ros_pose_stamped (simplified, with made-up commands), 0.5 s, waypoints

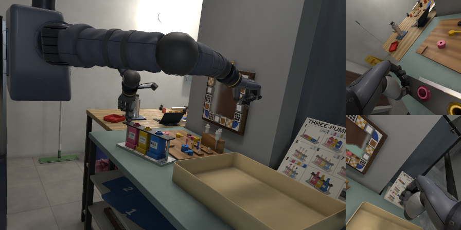R 689 -332 296, 43 1 -90, 90 -1 43, 0, tips 21 44 80, 18 47 124, 6 44 75, -10 40 66, -22 39 60. L 433 120 133, 0 0 -100, -34 -94 0, 20, tips 16 -28 124, 24 -63 126, 6 -64 125, -10 -41 66, -22 -39 59. Base. Camera -91 -1023 456, 54 81 -22, 84 -53 12
right_pose: {position: {x: 0.6885, y: -0.3316, z: 0.2957}, orientation: {x: 0.691, y: 0.689, z: 0.159, w: 0.152}}
right_gripper: {position: 0.0000}
right_thumb: {thumb_x: 0.0211, thumb_y: 0.0437, thumb_z: 0.0803}
right_index: {index_x: 0.0177, index_y: 0.0470, index_z: 0.1243}
right_middle: {middle_x: 0.0058, middle_y: 0.0437, middle_z: 0.0746}
right_ring: {ring_x: -0.0103, ring_y: 0.0402, ring_z: 0.0658}
right_little: {little_x: -0.0221, little_y: 0.0390, little_z: 0.0597}
left_pose: {position: {x: 0.4333, y: 0.1203, z: 0.1332}, orientation: {x: -0.985, y: 0.171, z: 0.002, w: 0.001}}
left_gripper: {position: 0.0204}
left_thumb: {thumb_x: 0.0157, thumb_y: -0.0283, thumb_z: 0.1242}
left_index: {index_x: 0.0236, index_y: -0.0635, index_z: 0.1256}
left_middle: {middle_x: 0.0065, middle_y: -0.0640, middle_z: 0.1249}
left_ring: {ring_x: -0.0098, ring_y: -0.0407, ring_z: 0.0655}
left_little: {little_x: -0.0216, little_y: -0.0390, little_z: 0.0593}
base: {forward: 0.0000, left: 0.0000, turn_left: 0.000}

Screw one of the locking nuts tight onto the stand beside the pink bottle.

right_pose: {position: {x: 0.6881, y: -0.3316, z: 0.2952}, orientation: {x: 0.691, y: 0.689, z: 0.159, w: 0.152}}
right_thumb: {thumb_x: 0.0211, thumb_y: 0.0439, thumb_z: 0.0800}
right_index: {index_x: 0.0175, index_y: 0.0477, index_z: 0.1248}
right_ring: {ring_x: -0.0103, ring_y: 0.0402, ring_z: 0.0657}
right_little: {little_x: -0.0225, little_y: 0.0383, little_z: 0.0600}
left_pose: {position: {x: 0.4330, y: 0.1204, z: 0.1323}, orientation: {x: -0.782, y: 0.623, z: 0.002, w: 0.000}}
left_gripper: {position: 0.0031}
left_thumb: {thumb_x: 0.0159, thumb_y: -0.0407, thumb_z: 0.1210}
left_index: {index_x: 0.0225, index_y: -0.0565, index_z: 0.1233}
left_middle: {middle_x: 0.0060, middle_y: -0.0594, middle_z: 0.1226}
left_ring: {ring_x: -0.0098, ring_y: -0.0407, ring_z: 0.0607}
left_little: {little_x: -0.0200, little_y: -0.0395, little_z: 0.0550}
base: {forward: -0.0001, left: 0.0000, turn_left: 0.000}
